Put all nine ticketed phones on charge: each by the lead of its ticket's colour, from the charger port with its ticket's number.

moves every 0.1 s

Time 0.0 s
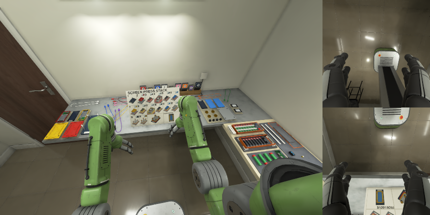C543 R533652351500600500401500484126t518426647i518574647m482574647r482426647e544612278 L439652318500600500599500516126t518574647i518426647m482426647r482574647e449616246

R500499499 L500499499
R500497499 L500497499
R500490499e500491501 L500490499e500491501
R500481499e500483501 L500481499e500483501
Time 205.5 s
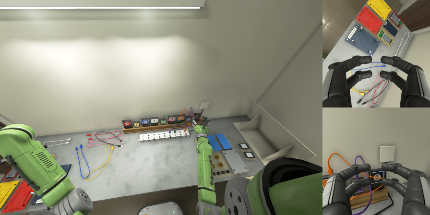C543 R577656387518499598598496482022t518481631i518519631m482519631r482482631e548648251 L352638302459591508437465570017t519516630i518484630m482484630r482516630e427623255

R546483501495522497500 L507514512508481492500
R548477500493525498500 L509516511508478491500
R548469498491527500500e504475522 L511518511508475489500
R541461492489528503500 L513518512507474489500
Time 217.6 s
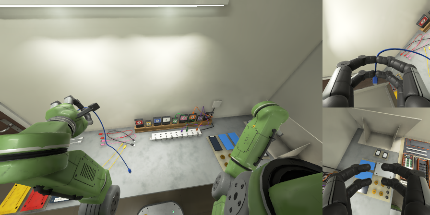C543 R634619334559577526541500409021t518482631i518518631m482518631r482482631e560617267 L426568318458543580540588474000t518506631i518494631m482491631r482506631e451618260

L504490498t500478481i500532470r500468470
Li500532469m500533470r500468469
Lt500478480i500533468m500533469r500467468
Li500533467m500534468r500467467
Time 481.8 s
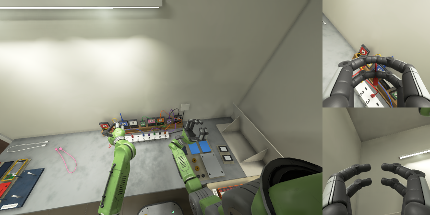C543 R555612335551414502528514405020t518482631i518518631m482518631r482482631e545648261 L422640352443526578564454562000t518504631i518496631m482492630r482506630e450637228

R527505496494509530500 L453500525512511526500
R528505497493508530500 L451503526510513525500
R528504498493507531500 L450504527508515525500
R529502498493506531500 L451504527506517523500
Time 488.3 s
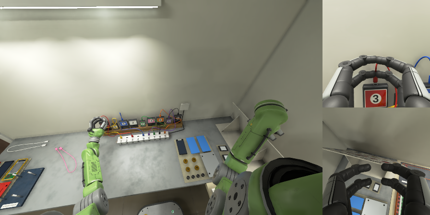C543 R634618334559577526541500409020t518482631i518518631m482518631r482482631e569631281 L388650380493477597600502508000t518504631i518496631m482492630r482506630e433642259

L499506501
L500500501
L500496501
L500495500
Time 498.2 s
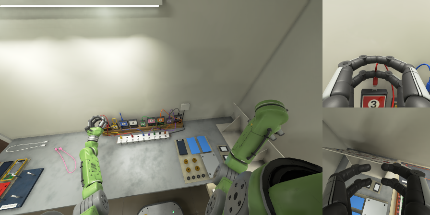C543 R634618334559577526541500409020t518482631i518518631m482518631r482482631e570631280 L388647379493479598600494506000t519504631i518496632m482493630r482506631e435641256

Li500534464m500532469r500468468
Lt499476478i500535464
hold
Lt500478481i500533469m500530473r500470472
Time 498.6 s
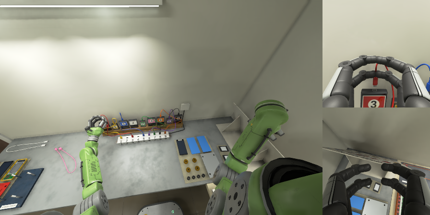C543 R634618334559577526541500409020t518482631i518518631m482518631r482482631e570631280 L388647379493479598600494506000t518504631i518496631m482493630r482506631e435641256

L500501499500499500500t501480483i500530473m500527477r500473476
L500503500500498501500t501482486i500528477m500524481r500475480
L501504500500497502500t500484488i500525481m500521484r500478483
L501503500500497502500
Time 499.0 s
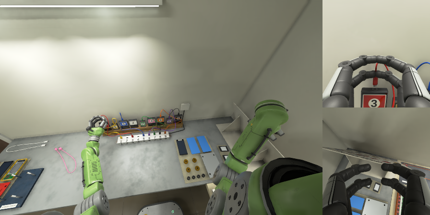C543 R634618334559577526541500409020t518482631i518518631m482518631r482482631e570631280 L388648379491479597600496509000t519505631i518496632m482493630r482506631e436641256

L500503499i500525479m500522483r500478482
L500503499t499483487i500526479r500477482
L500503499i500527478m500523482r500477481
L500504499t500482486i500527477m500524481r500476480
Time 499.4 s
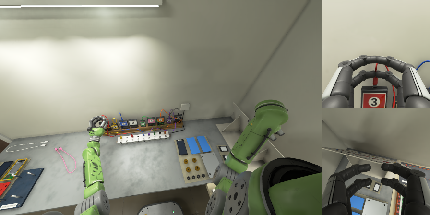C543 R634618334559577526541500409020t518482631i518518631m482518631r482482631e570631280 L389649379489479597599497510000t518505631i518496632m482493631r482506631e436642256

L499505499i500528476m500524480r500475479
Lt500482485m500525480
Lt500481485i500529475m500526479r500474478
L500505498t500481484i500529474m500526478r500474477
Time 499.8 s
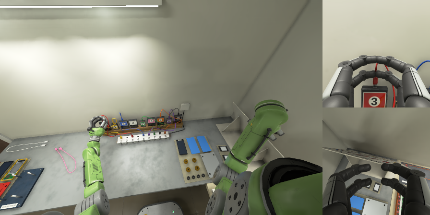C543 R634618334559577526541500409020t518482631i518518631m482518631r482482631e570631280 L388649380489478597599497510000t519505631i518496632m482493631r482506631e435642257

Li500530473m500527477r500473476
Lt500480483i500530472
Li500531472m500528476r500472475
Lt500479482i500531471m500528475r500472474
L499502499i500532470m500529474r500471473
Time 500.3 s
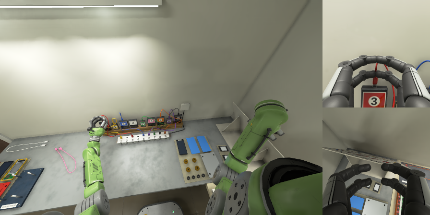C543 R634618334559577526541500409020t518482631i518518631m482518631r482482631e570631280 L388649380489478597599497510000t519505631i518496632m482493631r482506631e435642257

L499500498t499479481i500532469
L499498498t499478481m500530473r500470472
L500496498t499478480i500533468m500530472r500470471
L500495498i500533467r500469470
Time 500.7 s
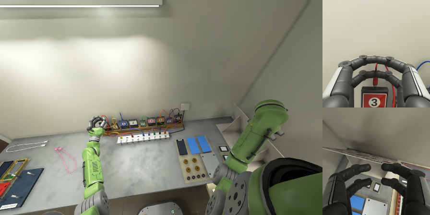C543 R634618334559577526541500409020t518482631i518518631m482518631r482482631e570631280 L389649379489479597599497510000t518504631i518496632m482493630r482506631e436642256

L500494498t501477479i500534466m500531470
L500495498i500534465r500469469
L500497498t501478481i500533469m500530473r500470472
L500498498t500480484i500530473m500527477r500473476
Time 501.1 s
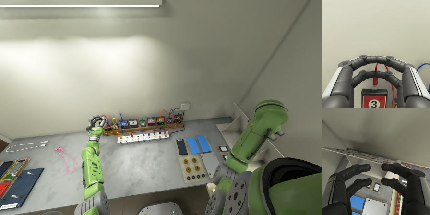C543 R634618334559577526541500409020t518482631i518518631m482518631r482482631e570631280 L389647379489479597599497510000t519504631i518496632m482493630r482506631e436642255

Lt500482486i500528477m500524481r500475480
Lt500484488i500525481m500521484r500478483
Lt500487490i500522484m500518487r500482486
Lt499489492i500518487m500515490r500485489
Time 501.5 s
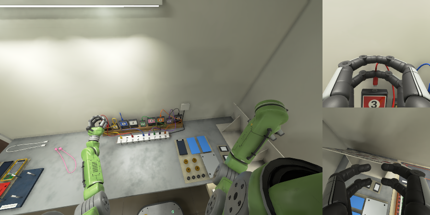C543 R634618334559577526541500409020t518482631i518518631m482518631r482482631e570631280 L389647379489479597599497510000t519505631i518496632m482493631r482506631e436642255

Li500518488m500514491r500486490
Lt500488492i500518487m500515490r500485489
Li500519486m500516489r500484488
Lt500487491i500520486r500483488
Li500521485m500517488r500483487
Lt500486490i500521484m500518487r500482486
Li500522484r500481486
Lt500485489i500523482m500519486r500481485
Lt500485489m500520486r500480485
Li500524481m500520485r500479484
Lt500484488i500525480m500521484r500479483
Lm500522483r500478482
Lt500483487i500526479
Li500526478m500523482r500477481
Lt501482486i500527477m500523481r500476480
Lm500524481
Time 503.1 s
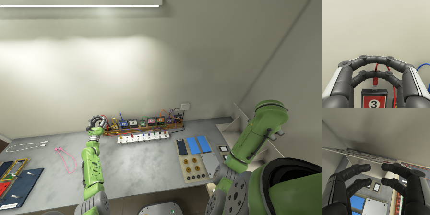C543 R634618334559577526541500409020t518482631i518518631m482518631r482482631e570631280 L389647379489479597599497510000t519505631i518496632m482493631r482506631e436642255

Lt500482485i500528476m500525480r500475479
Lt499481485i500529475m500525479r500475478
Lt499481484i500529474m500526478r500474477
hold
Lt501480484i500530473m500527477r500473476
Lt501480483i500530472m500527476r500472475
Li500531471m500528475r500472474
Lt500479482
Li500532470m500529474r500471473
Lt500478481i500532469m500529473r500471472
Li500533468m500530472r500470471
Lt500478480i500533467
Lt500477480m500531471r500469470
Lt500477479i500534466m500531470r500469469
Li500534465
Lt499476478i500535464m500532469r500468468
Li500535463m500532468r500468467
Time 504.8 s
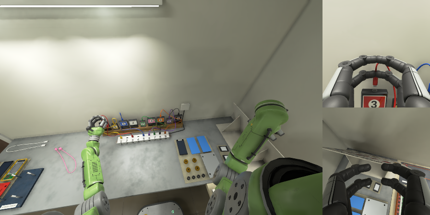C543 R634618334559577526541500409020t518482631i518518631m482518631r482482631e570631280 L389647379489479597599497510000t519504631i518496632m482493631r482506631e436642255

Lt500476477m500533467r500467466
Li500536462
hold
hold
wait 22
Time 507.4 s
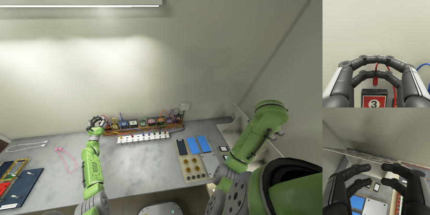C543 R634618334559577526541500409020t518482631i518518631m482518631r482482631e570631280 L389647379489479597599497510000t519504631i518496632m482493631r482506631e436642255

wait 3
L500501499499500500500
L500502498498499501500
L501502498498499501500
L501502498498499501500
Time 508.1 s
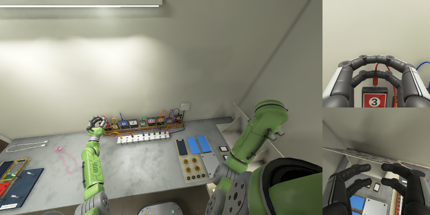C543 R634618334559577526541500409020t518482631i518518631m482518631r482482631e570631280 L389648378489481598599498511000t519504631i518496632m482493631r482506631e437642254

L500502499
L500503499t499476477
L500503499
L500503499
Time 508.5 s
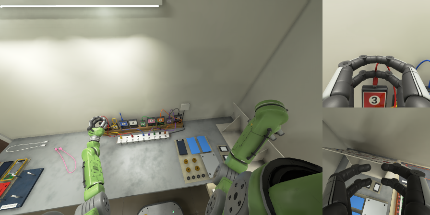C543 R634618334559577526541500409020t518482631i518518631m482518631r482482631e570631280 L389649379488482598599498512000t519504631i518496632m482493631r482506631e437642254

L500504499
hold
hold
hold
hold
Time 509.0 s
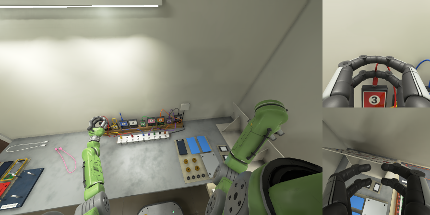C543 R634618334559577526541500409020t518482631i518518631m482518631r482482631e570631280 L389649379488482598599499512000t519504631i518496632m482493631r482506631e437642255

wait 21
L499501498
L499498498
L500498498
L500498498
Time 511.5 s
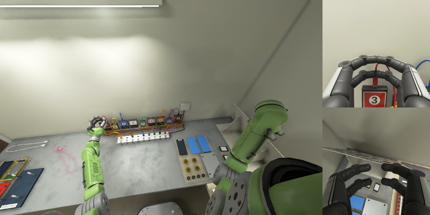C543 R634618334559577526541500409020t518482631i518518631m482518631r482482631e570631280 L389649378488482598599498512000t519504631i518496632m482493631r482506631e437642254

L500501498
L500502498
L500503498
L500504499
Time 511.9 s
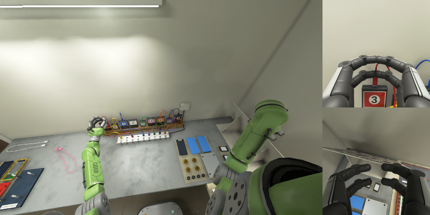C543 R634618334559577526541500409020t518482631i518518631m482518631r482482631e570631280 L389649378488482598599498512000t519504631i518496632m482493631r482506631e437642254

hold
hold
hold
hold
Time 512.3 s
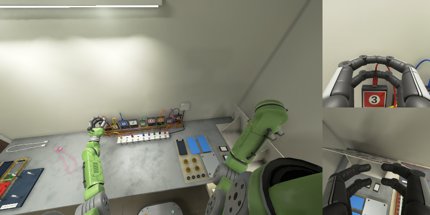C543 R634618334559577526541500409020t518482631i518518631m482518631r482482631e570631280 L389649379488482598599498512000t519504631i518496632m482493631r482506631e437642255

hold
hold
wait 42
L499507499
L499510499
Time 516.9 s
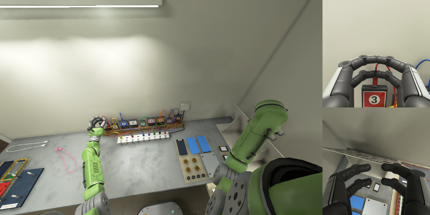C543 R634618334559577526541500409020t518482631i518518631m482518631r482482631e570631280 L389649379488482598599499512000t519504631i518496632m482493631r482506631e437642255

L499512499
L499514498
L499514498
L499516498
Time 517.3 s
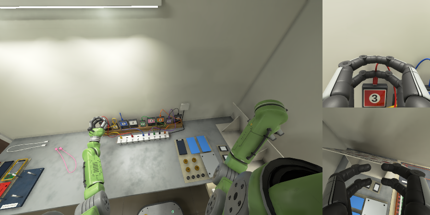C543 R634618334559577526541500409020t518482631i518518631m482518631r482482631e569631281 L388650379489480597599499511000t519504631i518496632m482493631r482506631e435642257

hold
hold
hold
hold
L499516498
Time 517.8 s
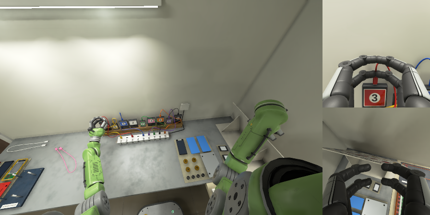C543 R634618334559577526541500409020t518482631i518518631m482518631r482482631e569631281 L388650380489480597599499511000t519504631i518496632m482492631r482506631e435642257

L499518498
L499519498
L498520498
L498519498
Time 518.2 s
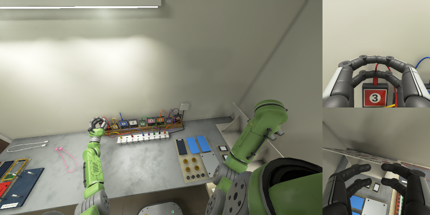C543 R634618334559577526541500409020t518482631i518518631m482518631r482482631e569631281 L388651380489480597599499511000t519504631i518496632m482493631r482506631e435642257

hold
hold
hold
L500514499
L500509499
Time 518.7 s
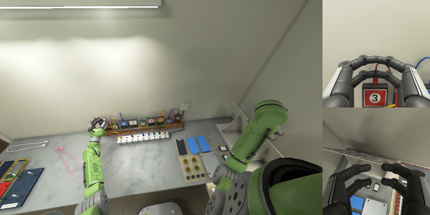C543 R634618334559577526541500409020t518482631i518518631m482518631r482482631e569631281 L388651380488481597599499512000t519504631i518496632m482492631r482506631e435642257

L500504499
L500500499
L500498499
L500497499
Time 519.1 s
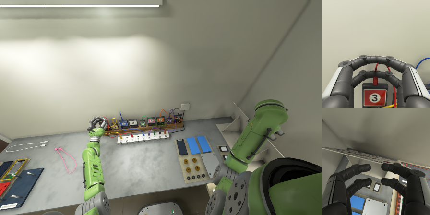C543 R634618334559577526541499409020t518482631i518518631m482518631r482482631e570631280 L389650378488483598599498512000t519504631i518496632m482492631r482506631e437642254

hold
L500497498
hold
hold
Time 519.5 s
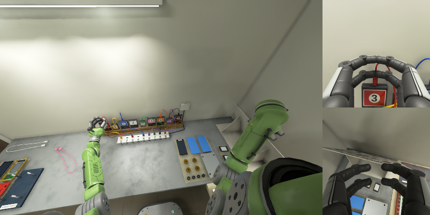C543 R634618334559577526541500409020t518482631i518518631m482518631r482482631e570631280 L389650378488482598599498512000t519504631i518496632m482493631r482506631e437642254

hold
hold
hold
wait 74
L500501499
